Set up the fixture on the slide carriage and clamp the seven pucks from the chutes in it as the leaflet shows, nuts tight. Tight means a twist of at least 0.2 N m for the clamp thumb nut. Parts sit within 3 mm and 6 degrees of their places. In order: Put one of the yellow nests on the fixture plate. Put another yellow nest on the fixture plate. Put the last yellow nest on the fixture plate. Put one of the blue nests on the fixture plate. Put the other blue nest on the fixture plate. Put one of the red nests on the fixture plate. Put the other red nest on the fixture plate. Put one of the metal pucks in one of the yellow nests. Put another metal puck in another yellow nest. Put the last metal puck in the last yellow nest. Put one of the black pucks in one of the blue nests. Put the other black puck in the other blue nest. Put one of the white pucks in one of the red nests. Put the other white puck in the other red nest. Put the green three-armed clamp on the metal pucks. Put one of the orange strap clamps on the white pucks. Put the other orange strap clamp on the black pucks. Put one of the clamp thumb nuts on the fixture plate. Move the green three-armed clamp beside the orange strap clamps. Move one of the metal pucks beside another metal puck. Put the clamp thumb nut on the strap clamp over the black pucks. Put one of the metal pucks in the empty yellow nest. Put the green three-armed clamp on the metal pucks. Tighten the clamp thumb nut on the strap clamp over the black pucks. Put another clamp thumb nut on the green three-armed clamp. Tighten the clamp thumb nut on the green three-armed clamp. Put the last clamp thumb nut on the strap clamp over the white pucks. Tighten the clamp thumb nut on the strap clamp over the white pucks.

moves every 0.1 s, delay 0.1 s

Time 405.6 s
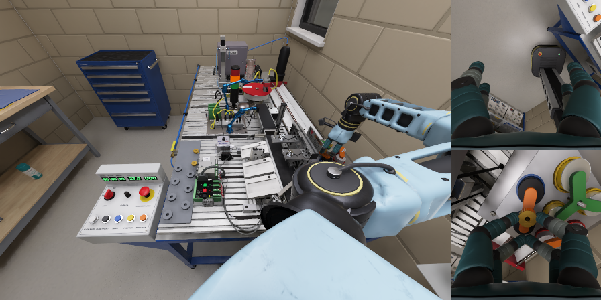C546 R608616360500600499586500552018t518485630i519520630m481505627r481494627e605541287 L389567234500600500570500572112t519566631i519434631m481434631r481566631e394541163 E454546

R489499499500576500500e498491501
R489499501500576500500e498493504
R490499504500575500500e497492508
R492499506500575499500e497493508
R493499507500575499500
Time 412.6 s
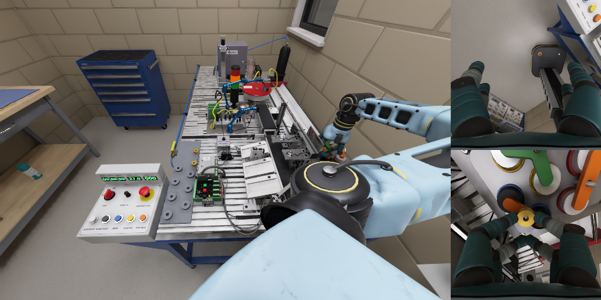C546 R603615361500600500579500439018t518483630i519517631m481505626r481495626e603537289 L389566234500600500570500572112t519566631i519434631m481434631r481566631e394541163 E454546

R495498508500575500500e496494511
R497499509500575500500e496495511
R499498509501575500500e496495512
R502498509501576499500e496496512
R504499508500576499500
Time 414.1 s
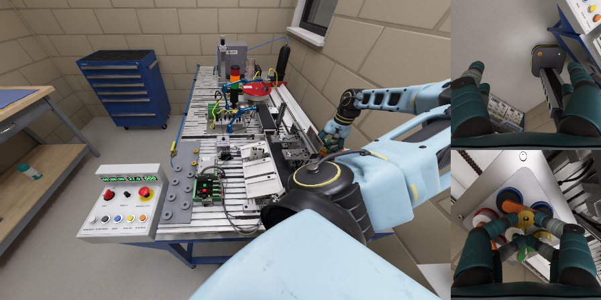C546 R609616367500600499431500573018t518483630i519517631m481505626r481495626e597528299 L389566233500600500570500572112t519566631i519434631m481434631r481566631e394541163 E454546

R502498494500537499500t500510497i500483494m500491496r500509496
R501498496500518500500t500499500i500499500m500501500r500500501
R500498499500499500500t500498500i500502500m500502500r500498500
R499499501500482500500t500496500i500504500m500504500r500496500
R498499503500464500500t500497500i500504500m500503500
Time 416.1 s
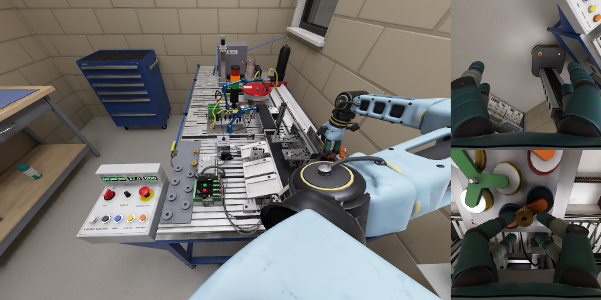C546 R602615363500600500528500404029t518477631i519523631m481523631r481477631e603536290 L389566234500600500570500572112t519566631i519434631m481434631r481566631e394541163 E454546

R508500491500425500500e504509490
R509499493500425500500
R511499495500425500500
R512499497500425500500
R511500499500424500500e502509499
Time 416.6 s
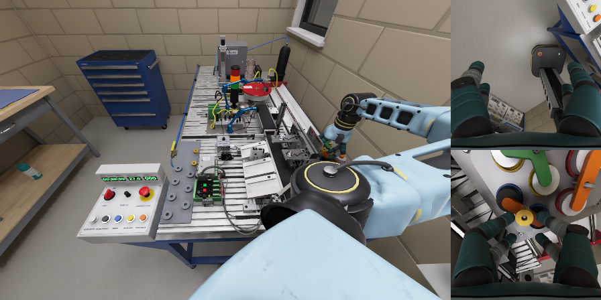C546 R606615360500600500598500481029t518477631i519523631m481523631r481477631e604539287 L389567234500600500570500572112t519566631i519434631m481434631r481566631e394541163 E454546

R511500502500424500500e502511501
R510500504500424500500e502513503
R509499507500425500500e501511506
R506499507500434500500t500504500i500495500m500495500r500504500
R504499506500449500500
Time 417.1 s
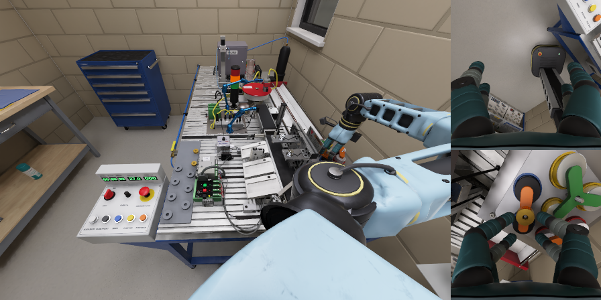C546 R610615362500600500562500579029t518477631i519523631m481523631r481477631e605544288 L389567234500600500570500572112t519566631i519434631m481434631r481566631e394541163 E454546

R502500503500467500500t500504500i500495500m500495500r500505500
R501499501500483500500t500504500i500495500m500495500r500504500
Rt500499500i500499500r500504500
Rt500506498i500488496m500489496r500510497
Rt500514494i500476489m500479490r500520491
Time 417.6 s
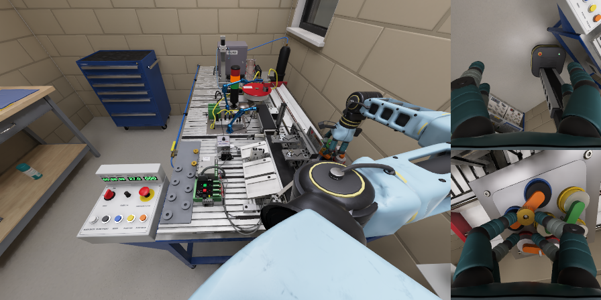C546 R611615363500600500528500596022t518481631i519519632m481515631r481484631e605544289 L389567234500600500569500572112t519566631i519434631m481434631r481566631e394541163 E454546

Rt500521491i500468483m500472484r500527485
R500499498500502500500t500523489i500465479m500475484r500525484
R499499497500513500500t500526486i500460473m500474481r500526481
R498499495500525500500t500527486i500460472m500474480r500527480
R497499493500535500500t501528485i500458471m500473479r500528479e500497495
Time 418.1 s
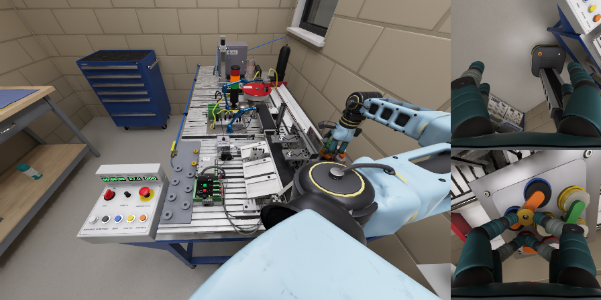C546 R611616363500600499535501594017t518483630i519516631m481504626r481494627e605544288 L389567234500600500569500572112t519566631i519434631m481434631r481566631e394541163 E454546

R497499493500539500500e501499494
R496499493500540500500
R495499494500539500500
R495499495500539500500
R494498495500540500500
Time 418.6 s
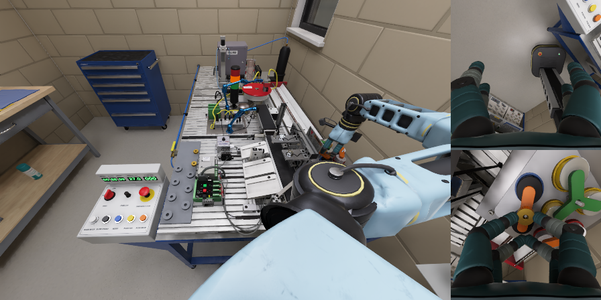C546 R609616361500600500579500561017t519483630i519516631m481504626r481494627e605543287 L389567234500600500570500572112t519566631i519434631m481434631r481566631e394541163 E454546

R494498496500540500500
R494499497500540500500e499496498
R493499498500540500500e499497500
R493499498501540500500e499497500
R493499499500540500500e499496500
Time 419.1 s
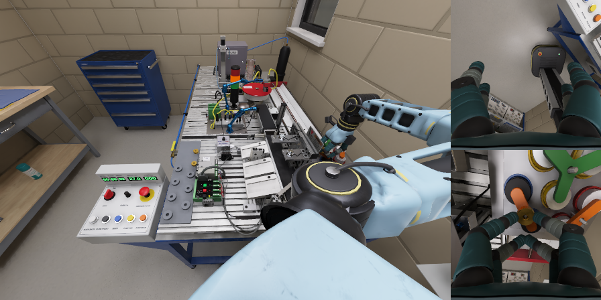C546 R607615360500600499600500507017t519483630i519516631m481504626r481494627e604540286 L389566234500600500569500572112t519566631i519434631m481434631r481566631e394541163 E454546

R494498500500539500500e499496501
R494499500500539500500e499496502
R494499501501540500500e499496503
R494499502501540500500
R495499502501540500500
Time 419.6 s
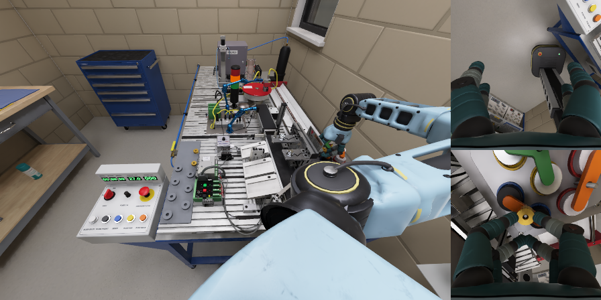C546 R604615360500600499587499451017t519483630i519516631m481504626r481494627e604538287 L389567234500600500570500572112t519566631i519434631m481434631r481566631e394541163 E454546

R495498503500540500500
R496498503500540500500
R496498504500540500500e498498507
R497499504501540500500e498498507
R498499504501540500500e498498507
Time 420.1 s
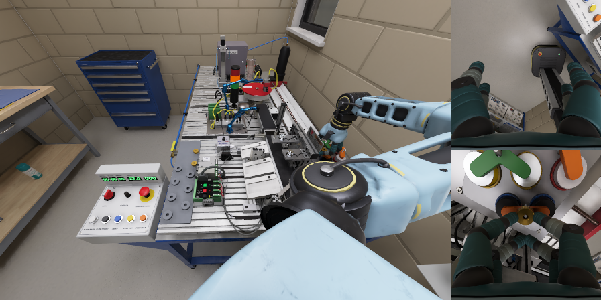C546 R602615362500600499545499411017t519483630i519516631m481504626r481494627e603536290 L389567233500600500569500572112t519566631i519434631m481434631r481566631e394541163 E454546

R498498505501540500500e498497506
R499498505500540500500i501458470e498498507
R500498505500540500500i501458470
R500498504500539500500i501458470
R501499504500539499500i501458470
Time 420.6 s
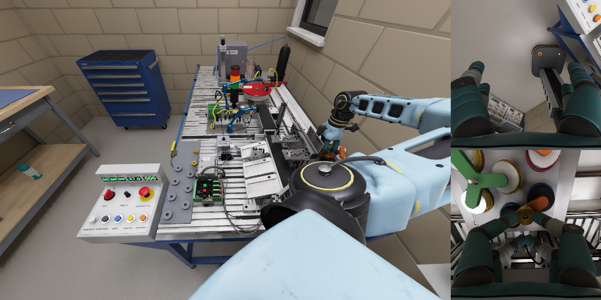C546 R601615365500600499489499401017t519483630i519516631m481504626r481494627e602535293 L389566233500600500570500572112t519566631i519434631m481434631r481566631e394541163 E454546

R502499504500540499500i502458470
R502498504500539500500i502458470
R502498503501532500500i502458470e499500504
R502498501501523500500i502458470
R501498500500517500500i502458470
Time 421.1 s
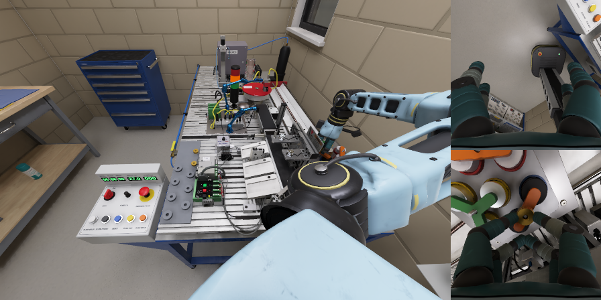C546 R602615367500600499440499420017t519483630i519516631m481504626r481494627e601534295 L389566233500600500570500572112t519566631i519434631m481434631r481566631e394541163 E454546

R501498500500515500500i502458470
R501499500500514499500i502458470
R501499500500514499500i502458470
R501498499500514500500i502458470
R500499498500499500500i502458470
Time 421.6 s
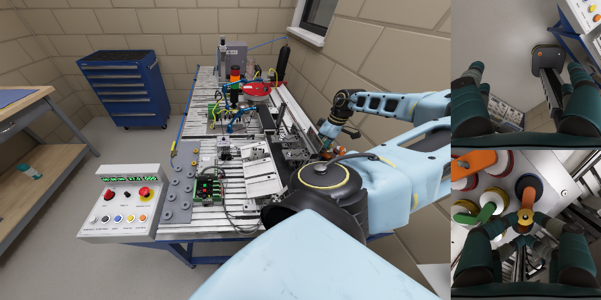C546 R603616368500600499425500434017t518483630i519516631m481504626r481494627e600534297 L389567233500600500569500572112t519566631i519434631m481434631r481566631e394541163 E454546

R499499498i502458470
Rt500527486i502458470
Ri502458470
Ri502458470
Rt500524488i502463476m500476483r500525483
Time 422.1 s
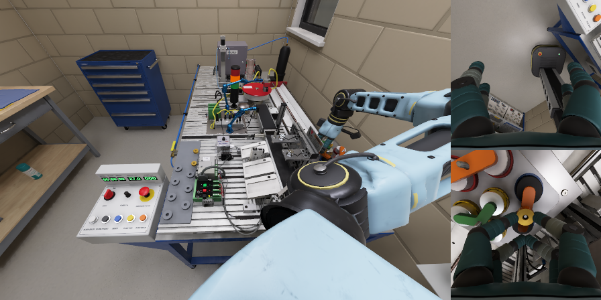C546 R603616368500600499427499432017t518483630i519516631m481504626r481494627e600534297 L389567234500600500570500572112t519566631i519434631m481434631r481566631e394541163 E454546

R500498499t500510496i501483493m500489494r500511494
R500497499t500499500i500501500m500501500r500499500
R500496499t500497500i500503500m500503500r500497500
R500495498t500496500i500504500m500504500r500496500
R500488498m500503500
R500479498i500503500m500504501r500496501
R500463499m500510503r500492503
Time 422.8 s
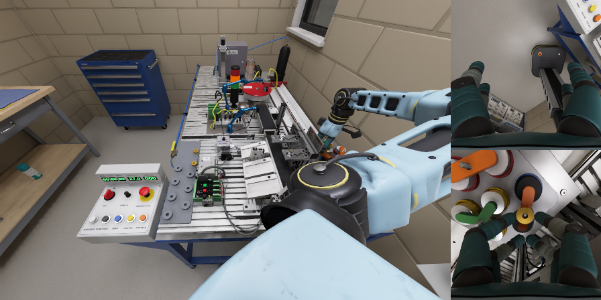C546 R603613368500600499427500432026t518478630i519521631m481508627r481490627e600533296 L389567234500600500570500572112t519566631i519434631m481434631r481566631e394541163 E454546

R499449499501500500500t501499501m500512503r500490503e499489489
R496438499i500501500m500511503r500491503e498487488
R491434498t501497501i500503500m500510502r500491502e497486491
R479443499500495500500i500503500
R464457501500488500500
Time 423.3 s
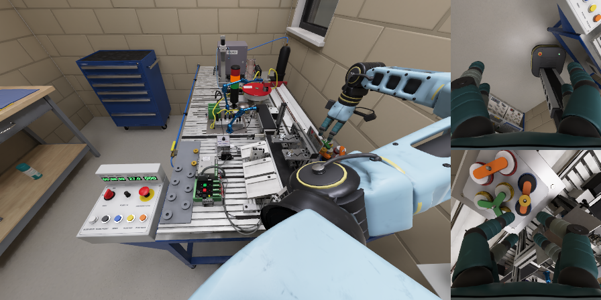C546 R601591368501600501427501432031t519476631i519524631m481522631r481478631e599527292 L389566234500600500570500572112t519566631i519434631m481434631r481566631e394541163 E454546

R449475503500482501500
R438489504500479501500
R432499504500478501500m500501500r500499500
R429505503500478501500
R429510503500478501500
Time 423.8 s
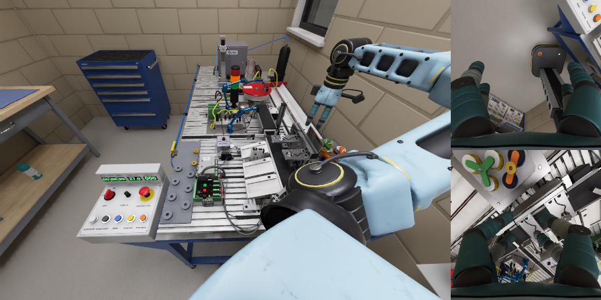C546 R578583370501600501447501415034t519475631i519525631m481525631r481475631e597525296 L389567234500600500570500572112t519566631i519434631m481434631r481566631e394541163 E454546

R429513504500478501500e493513532
R430515504500478501500
R430516504500478501500
R430517503500478501500
R430516503500478501500
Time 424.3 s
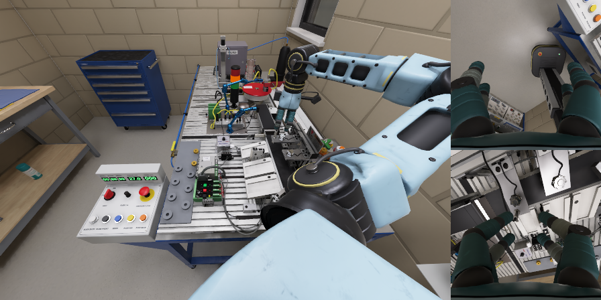C546 R549588372501600500477501403034t519475631i519525631m481525631r481475631e593532311 L389567234500600500570500572112t519566631i519434631m481434631r481566631e394541163 E454546

R430515504500479501500
R430515504500479501500
R430515504500479501500
R430515504500479501500e450572543
R430513505501479501500
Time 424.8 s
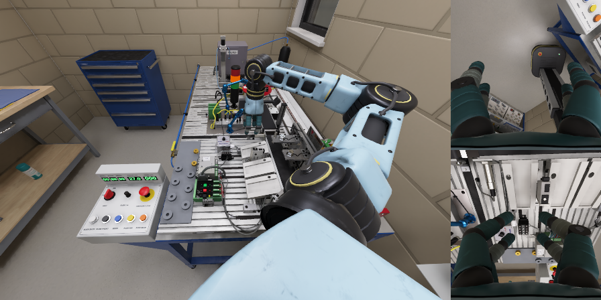C546 R519595374501600500508500400034t519475631i519525631m481525631r481475631e578555332 L389567233500600500570500572112t519566631i519434631m481434631r481566631e394541163 E454546

R429512504501478501500
R428511503501478500500e433532524
R428511503501478500500e436514519
R429510504501478500500e438499516
R430510505502478501500e440495511
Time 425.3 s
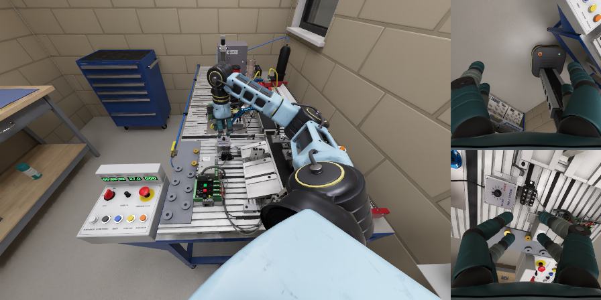C546 R490600376501600499539499408034t519475631i519525631m481525631r481475631e551568342 L389567233500600500570500572112t519566631i519434631m481434631r481566631e395541163 E454546

R434514505502477501500
R438520505502477501500
R449532504502482501500
R461542503502489501500
R477543502
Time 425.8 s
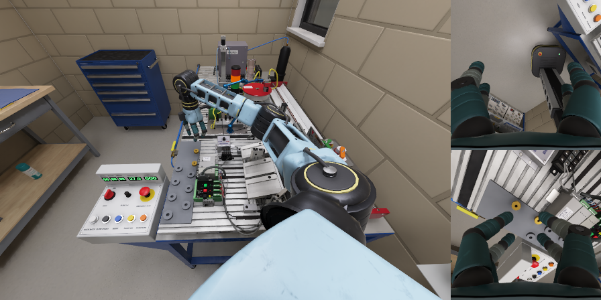C546 R464609378501600499564499423034t519475631i519525631m481525631r481475631e529569342 L389567233500600500570500572112t519566631i519434631m481434631r481566631e395541163 E454546

R490538501501498501500
R498525500
R501513500
hold
R501501500501500500500
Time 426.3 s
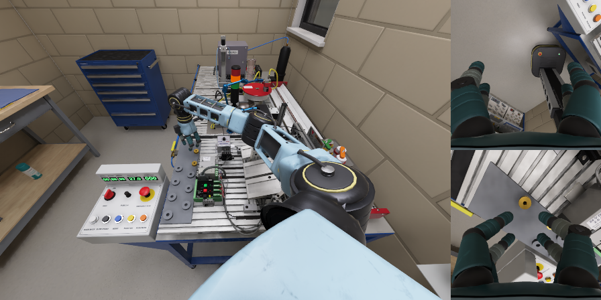C546 R459621378500600500567500425034t519475631i519525631m481525631r481475631e526572341 L389567233500600500570500572112t519566631i519434631m481434631r481566631e395541163 E454546

hold
hold
R501505500
R501511500
R502519500
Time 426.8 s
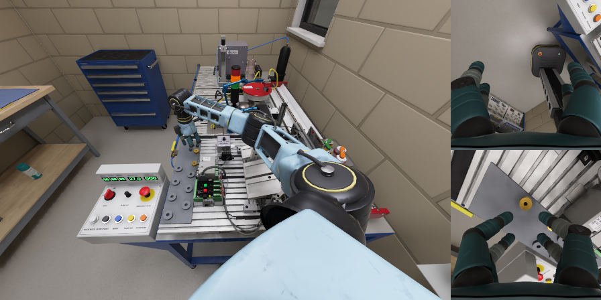C546 R459623379500600500567500425034t519475631i519525631m481525631r481475631e526573341 L389567233500600500570500572112t519566631i519434631m481434631r481566631e395541163 E454546

R501523500
R502526500
R501526500
R501523500
R501517500
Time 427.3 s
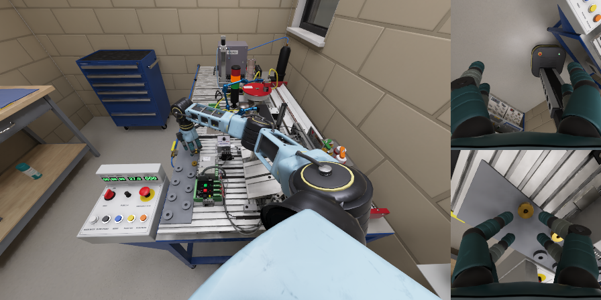C546 R459633379500600500567500425034t519475631i519525631m481525631r481475631e525576340 L389567233500600500570500572112t519566631i519434631m481434631r481566631e395541163 E454546

R501511499
hold
hold
Rt500506500i500494500m500495500r500506500
Rt500503499i500497499m500497499r500503499
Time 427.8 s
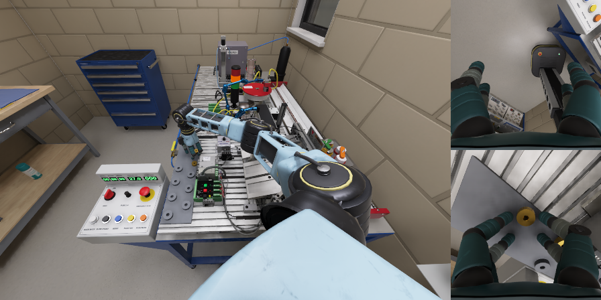C546 R459637379500600500567500425034t519475631i519525631m481525631r481475631e525577339 L389567233500600500570500572112t519566631i519434631m481434631r481566631e395541163 E454546

Rt500509497i500486496m500487496r500514496
Rt500505500i500495500m500496500r500505500
Rt500503501i500500501
Rt500497501i500503501m500500502r500501502
Rm500498501r500503501
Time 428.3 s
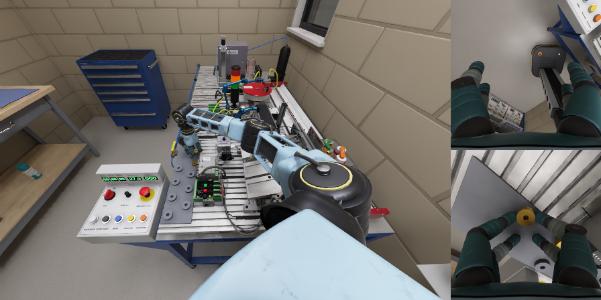C546 R459637379500600501567500425023t519481631i519520631m481518630r481483631e525577339 L389567233500600500570500572112t519566631i519434631m481434631r481566631e395541163 E454546

Rm500497501
Rt500505499i500493498m500495499r500505498
Rt500514496i500481493m500484493r500516493
Rt500504500i500495500m500499500r500499500
Rt500503499i500493498m500495499r500504499
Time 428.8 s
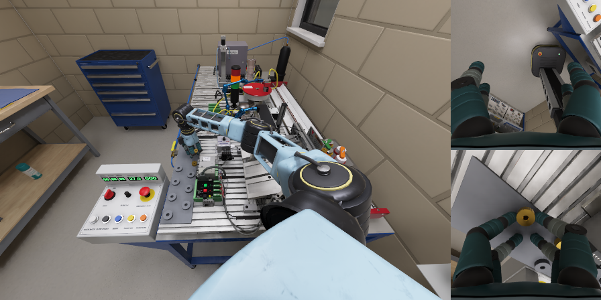C546 R459637379500600500567500425020t519482630i519518630m481509628r481493628e525577339 L389567233500600500570500572112t519566631i519434631m481434631r481566631e395541163 E454546

Rt500511496i500481493m500488495r500512495
Rt500519491i500470485m500476486r500524486
Rt500519491i500471484m500478486r500522486
Rt500520491i500470484m500478486r500522486
Ri500469484
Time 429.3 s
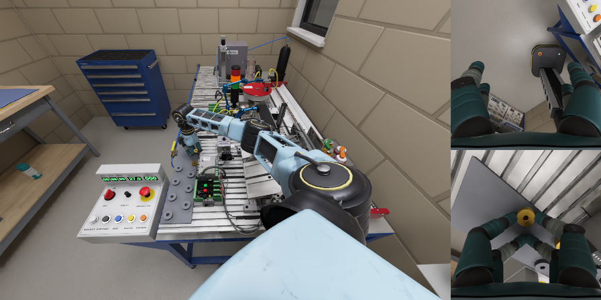C546 R459637379500600500567500425018t519483630i519517631m481506628r481496628e525577339 L389567233500600500570500572112t519566631i519434631m481434631r481566631e395541163 E454546

Rt500519492
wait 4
R502499500
hold
hold
hold
R501489499
R501477499
R501460499
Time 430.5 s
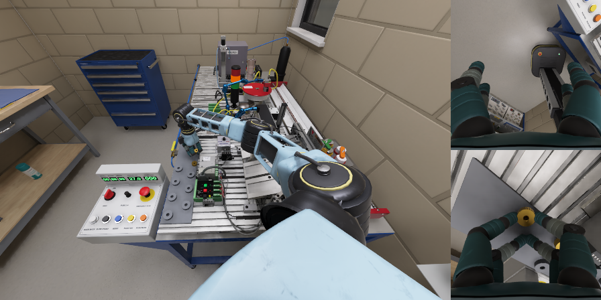C546 R460635379500600501567500425018t519483630i519517631m481506628r481496628e526576340 L389567233500600500570500572112t519566631i519434631m481434631r481566631e395541163 E454546

R503447499
R509439498
R517437497500499500500
R530445496499493500500
R543455495499486499500
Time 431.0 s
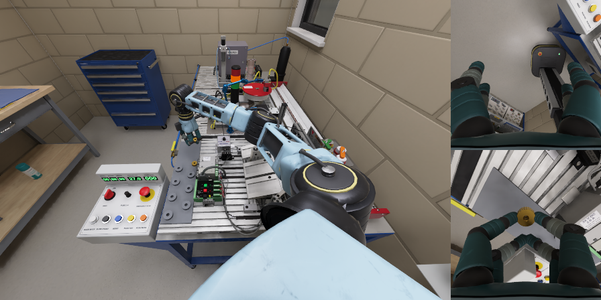C546 R463613379499600501567501426018t519483630i519517631m481506628r481496628e532568343 L390567233500600500570500572112t519566631i519434631m481434631r481566631e395541163 E454546

R555468495499481499500
R563477494499478499500
R568484493499478499500
R570486493499478499500
R571487493499478499500
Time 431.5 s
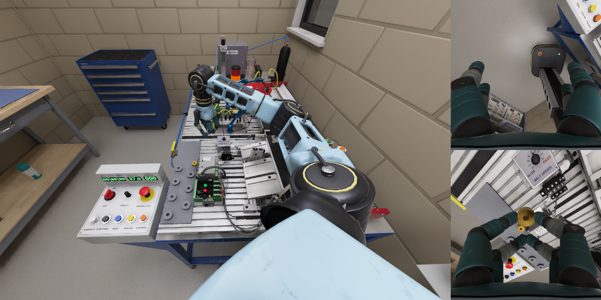C546 R486601377500600501585501447018t519483630i519517631m481506628r481496628e556563342 L389567233500600500569500572112t519566631i519434631m481434631r481566631e395541163 E454546

R571487492499478499500
R570487492499479499500
R570487492499479499500
R570486493499478499500
R570485493499478499500
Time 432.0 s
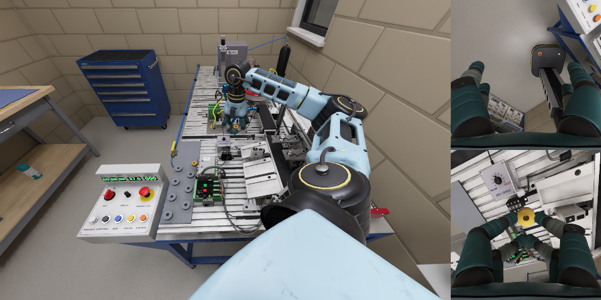C546 R515596374500600501597500475018t519483630i519517631m481506628r481496628e580552330 L389567233500600500569500572112t519566631i519434631m481434631r481566631e394541163 E454546

R570485493499478499500t500518493i500469483
R569484493500479500500
R569484493500479500500
R569483493500479500500e524481458
R569483493500479499500
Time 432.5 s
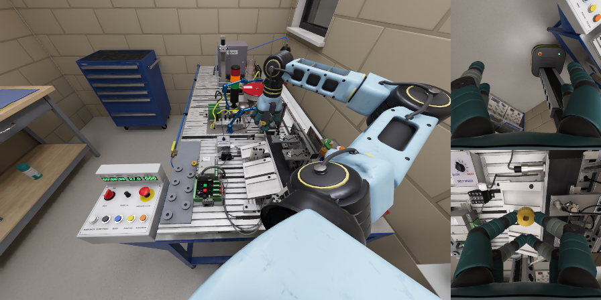C546 R544590372499600501600500507018t519483630i519517631m481506628r481496628e595539312 L389567233500600500569500572112t519566631i519434631m481434631r481566631e394541163 E454546

R568484493500479499500
R568485495500479499500
R569486497499479499500
R570489499499479499500
R570492501500478499500
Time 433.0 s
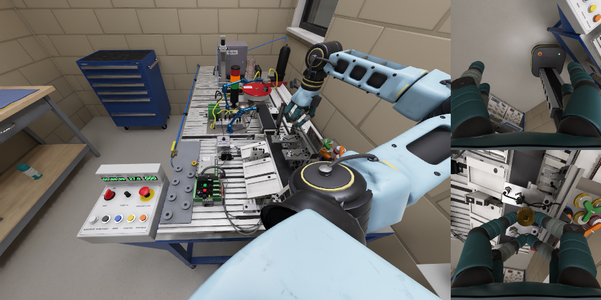C546 R573583371499600501593500537018t519483630i519517630m481506628r481496628e600536298 L389567234500600500569500572112t519566631i519434631m481434631r481566631e394541163 E454546

R570495503500478499500
R570498505500478499500e502505498
R567506506500478499500e501508504
R563517508500478498500
R556531509501477498500
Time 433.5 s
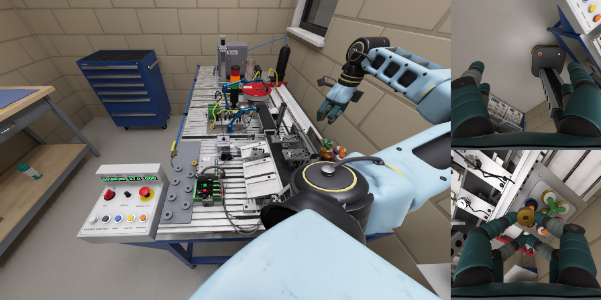C546 R602583373499600500576501564018t519483630i519517630m481506628r481496628e601538297 L389567234500600500570500572112t519566631i519434631m481434631r481566631e394541163 E454546

R547543509501477498500
R539551508501478498500
R530553507501480498500
R520546505501486499500
R511535503
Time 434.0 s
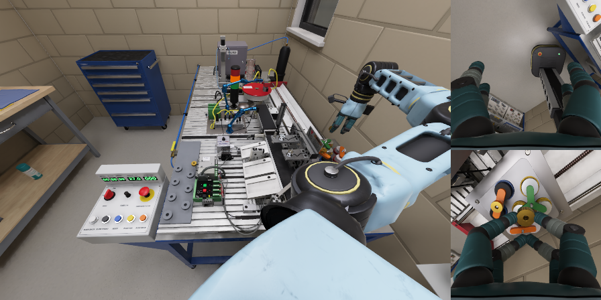C546 R620602376499600500553500585018t519483630i519517630m481506628r481496628e600544303 L389567234500600500570500572112t519566631i519434631m481434631r481566631e394541163 E454546

R505521501
hold
R500502499500500499500
hold
hold
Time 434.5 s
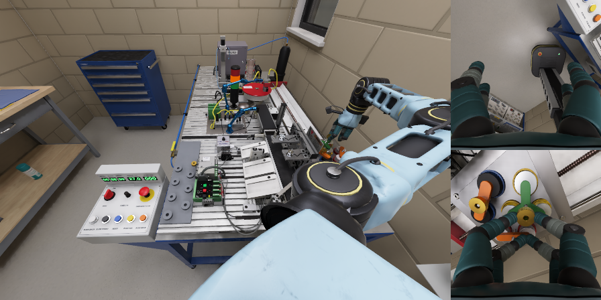C546 R622610377500600500549500587018t519483630i519517630m481506628r481496628e600546304 L389567234500600500569500572112t519566631i519434631m481434631r481566631e394541163 E454546

hold
hold
R499499498
hold
R499499498
hold
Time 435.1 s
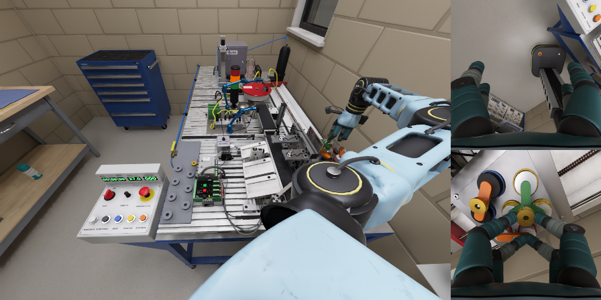C546 R621610377500600500550500587018t519483630i519517630m481506628r481496628e600545304 L389567234500600500570500572112t519566631i519434631m481434631r481566631e394541163 E454546

hold
R499500499500499500500
R499502500500498500500
R499504501500497500500
R500505500
R500506499
R500506499
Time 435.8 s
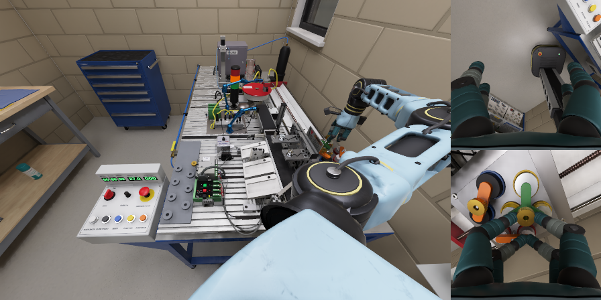C546 R621612378500600500547500588018t519483630i519517630m481506628r481496628e600546305 L389567234500600500570500572112t519566631i519434631m481434631r481566631e394541163 E454546

R500506498
R500506499
R500505499
R500505499
R500504498
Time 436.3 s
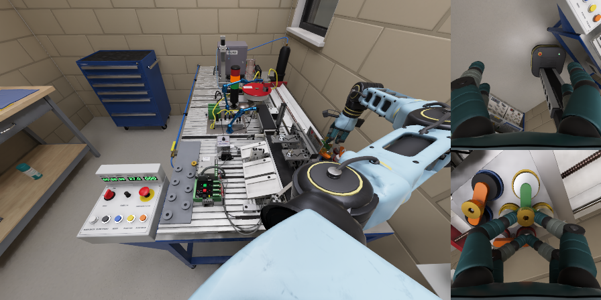C546 R621615378500600500547500588018t519483630i519517630m481506628r481496628e599547305 L389567234500600500570500572112t519566631i519434631m481434631r481566631e394541163 E454546

hold
hold
R499500499
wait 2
R498500497500511500500
R497500495500524500500
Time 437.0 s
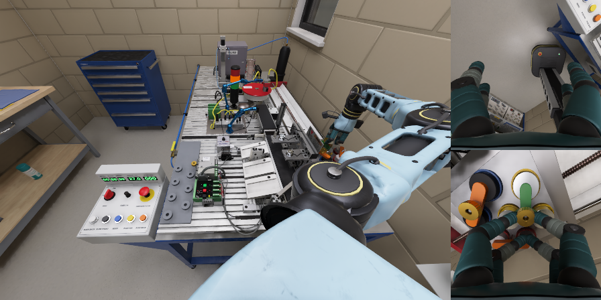C546 R621615378500600500548500588018t519483630i519517630m481506628r481496628e599547305 L389567234500600500570500572112t519566631i519434631m481434631r481566631e394541163 E454546

R495500493500544500500
R492500493500560500500e502494492
R490500493500570500500e502494492
R488500495500574500500e501493494
R487500498500575501500e500493497
